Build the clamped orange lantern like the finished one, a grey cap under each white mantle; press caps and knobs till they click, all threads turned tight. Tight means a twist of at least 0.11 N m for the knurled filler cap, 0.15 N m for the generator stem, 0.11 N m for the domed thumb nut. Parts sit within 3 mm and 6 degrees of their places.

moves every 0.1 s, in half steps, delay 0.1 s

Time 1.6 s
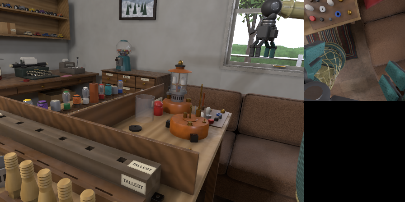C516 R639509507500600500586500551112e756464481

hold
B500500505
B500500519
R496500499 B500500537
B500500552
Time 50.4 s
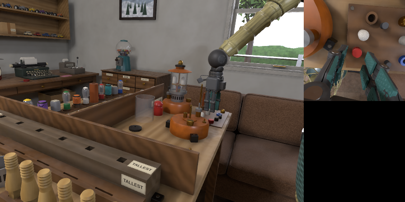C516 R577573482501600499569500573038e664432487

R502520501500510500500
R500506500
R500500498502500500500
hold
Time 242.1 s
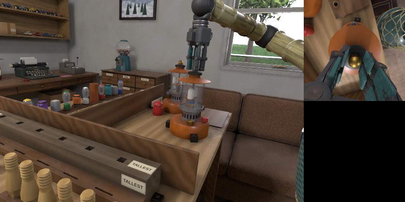C516 R546520457499600499542499409028e647483519

hold
hold
hold
R500500500500516500500
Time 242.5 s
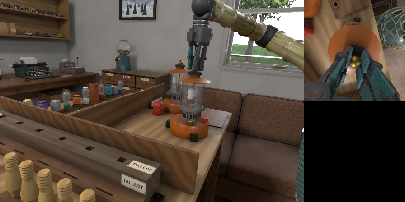C516 R546520456499600499542499409020e647482519

R500500500500558500500e504482493
R500500500500592500500
R500500500500606500500e513464487
R500500500500608498500
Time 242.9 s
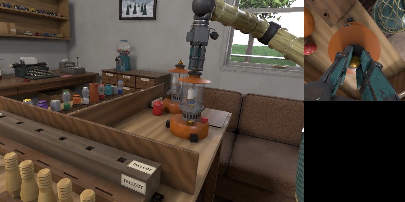C516 R546520456498600499496499400020e649479518

R500500500500610498500e510460483
R500500498500610500500
R500500500500608500500e510460481
R500500500500608500500
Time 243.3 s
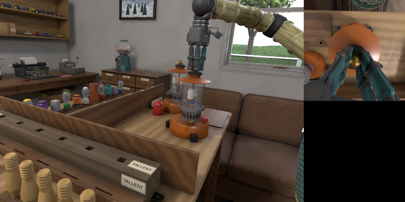C516 R546520456499600500424499435020e651470514

R500500500500608500500e509458477
R500500498500608498500
R500500498500608498500e508458473
R500500498500608498500
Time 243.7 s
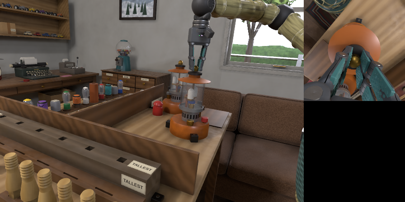C516 R546520456499600500400499510020e654460510

R500500498500610498500e507454470
R500498498501612498500e507452468
R500498500501614498500
R500498498500614500500e507448459
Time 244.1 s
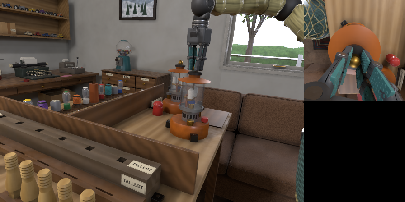C516 R546520456500600500440500580020e655451503

R500498498500614500500
R500498500500614500500e505448452
R500498498502614500500
R500498500500614498500e503448444
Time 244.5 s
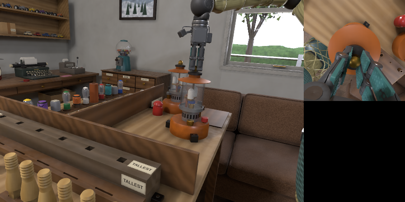C516 R546520456501600500521500598020e657439494

R500498500500614498500e501448442
R500498500501614498500
R500498500502614500500e497442427
R500498498502614500500
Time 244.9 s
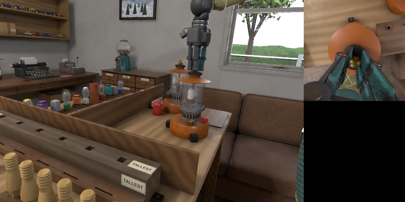C516 R546520456501600498587500548020e658427480

R500498500500614498500e492446414
R500498500500614498500e489450410
R500498500501612498500e483450403
R500498500501614498500
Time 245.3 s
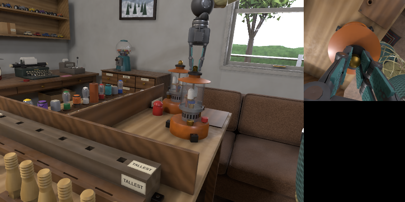C516 R546520456500600497594500466019e657416463

R500498500501614498500e474458389
R500498500501614498500
R500498500501612498500e467470385
R500498500502612500500
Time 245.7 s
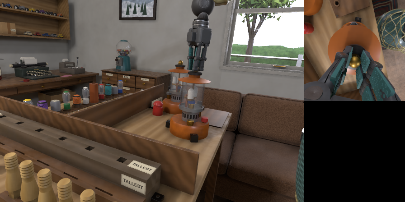C516 R546520456499600498536498407019e652407440

R500498500502580500500e472486416
R500498500502534500500
hold
hold
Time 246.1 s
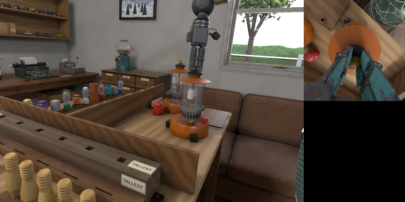C516 R546520456499600499490499401019e647404423

R500498500500498500511
hold
hold
hold
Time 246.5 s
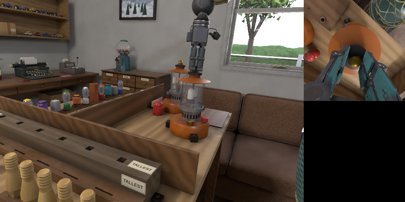C516 R546520456499600499490499400031e647404423

R500500498500486500500
R500500498500444500500
R500500500500406500500e531516596
R500502502500392500500e533526615
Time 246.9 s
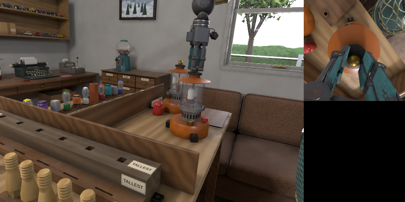C516 R546520456499600499518499402031e648404428

R500502502500390500500
R500500500500390500500e526538609
R500498498500390500500
R500500500500390500500e517548601
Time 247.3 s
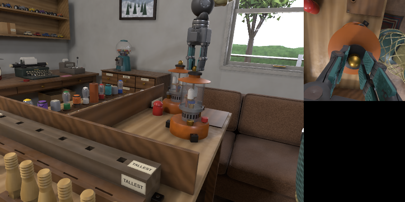C516 R546520456500600498585499447031e655411452

R500500500500388500500
R498500499500388500500e509554590
R498500499500390500500
R500502500500390500500e502558580
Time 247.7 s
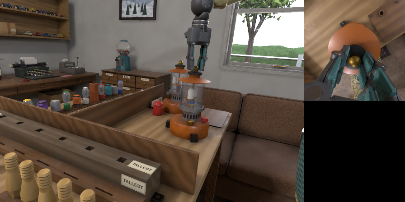C516 R546520456500600499596500527031e658421472

R500500498500390500500
R500500498500390500500e497558566
R500500498500388500500
R500502500500388498500e493556557
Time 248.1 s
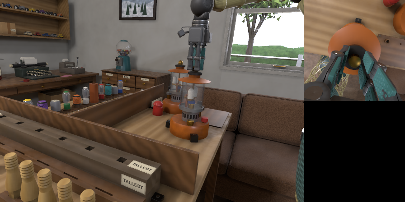C516 R546520456501600500545500589031e658433487

R500500500500390498500
R500502498500390500500e493552547
R500500498500390500500
R502500500500388500500e493552541
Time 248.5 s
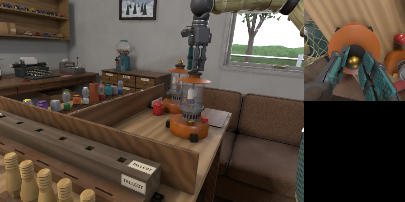C516 R546520456501600501465500594031e656445498

R500500500500388500500
R500502500500390500500e492552535
R500500498500390500500
R500500498500390500500e491548531
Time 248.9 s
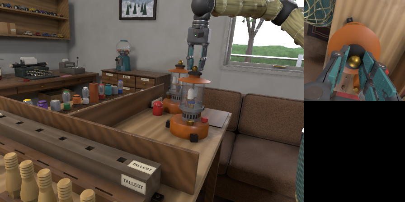C516 R546520456500600501407499537031e654456506

R500500500500390500500
R500502500500390500500e488546526
R500500498500392500500
R500500498500394500500e489544521
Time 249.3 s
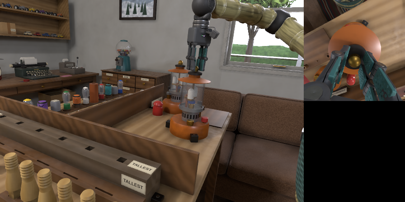C516 R546520456499600501410499457031e652465512

R500500500500402500469
R500502500500438500500
hold
hold
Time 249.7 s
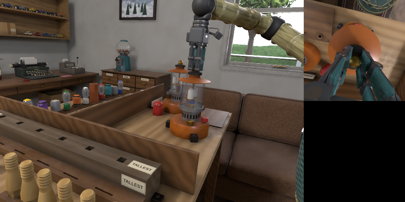C516 R546520456498600500447499415020e651473516

R500500500500508500500
R500500500500546498500e503486493
R500500500500586498500e505472486
R500500500500606500500
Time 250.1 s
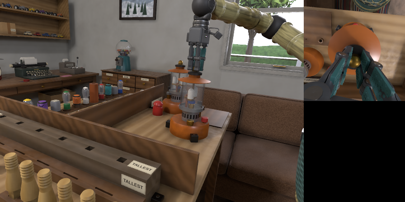C516 R546520456499600500429499429019e651471515

R500500498500610500500e511456477
R500500498500610500500
R500500500500610500500e509456475
R500500498500610498500
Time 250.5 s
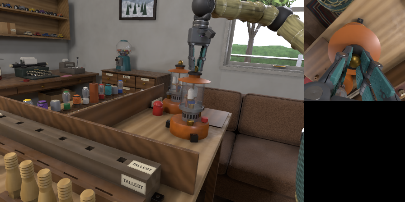C516 R546520456499600501400499503019e653462510

R500500498500610498500e507454470
R500500498500610500500e507456470
R500500498500610498500
R500500498500610498500e505450462
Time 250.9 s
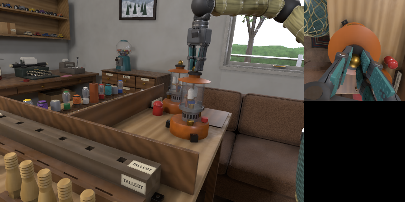C516 R546520456500600500434500575019e655453504

R500498498500614498500e507452459
R500498500500616500500e506450455
R500498498502616500500
R500498498500614498500e504444446
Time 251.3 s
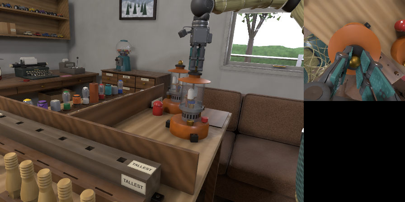C516 R546520456501600500513500599019e657442496

R500498500500614498500e503448444
R500498500500614498500e502446438
R500498500501616498500e498442431
R500498500501616498500
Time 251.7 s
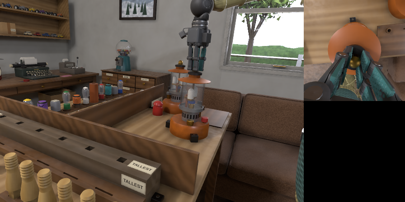C516 R546521456501600498583501555019e658430483

R500498500502616500500e494442415
R500498500502614500500
R500498500501614498500e486448405
R500498500501614498500
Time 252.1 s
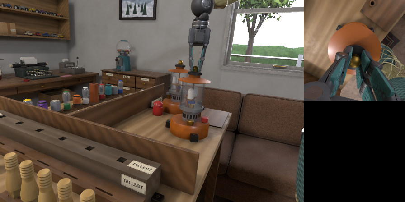C516 R546521456500600498596500472019e657418466

R500498500500616498500e479454392
R500498500502590500500
R500498500502546500500
hold
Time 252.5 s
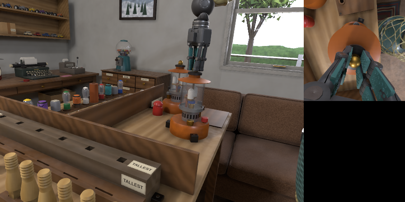C516 R546521456499600499555499416020e653409445

hold
R500498500500500500512
hold
hold
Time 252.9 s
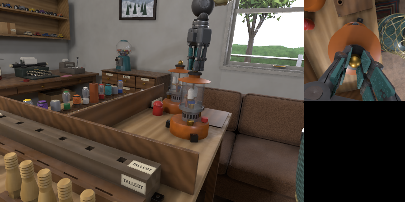C516 R546521456499600499553499415029e653408443

hold
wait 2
R500480500e509500504
R501456498e520496499
R511432487e536490485
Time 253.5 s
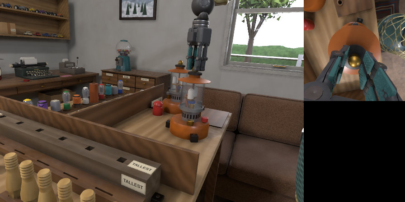C516 R546519456499600499553499415032e654408443

R523420476e547486474
R531428466e551486472
R533446464e548488476
R525470474e534496494
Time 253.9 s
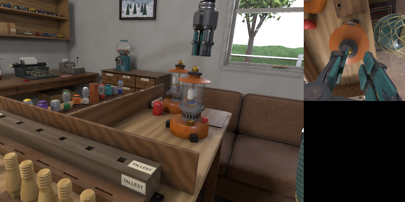C516 R550504452499600499553500415032e663405439

R513484487e518502508
Re506502509
R500498500
hold
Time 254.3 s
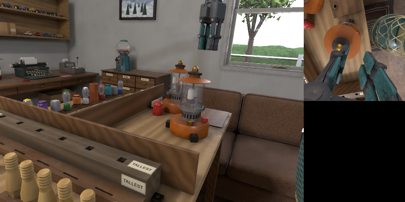C516 R554499448499600499553499415032e668405439

hold
hold
hold
hold
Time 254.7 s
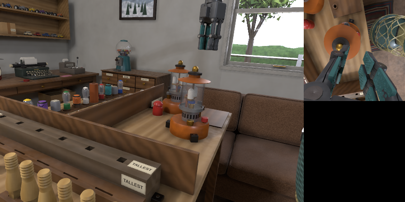C516 R554499448499600499553499415032e668405439

R500500498
hold
hold
hold
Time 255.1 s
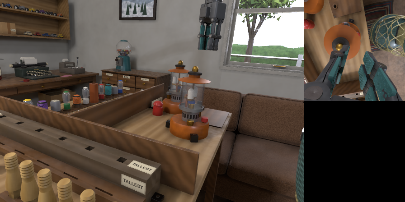C516 R554499448499600499553499415032e668405439

done
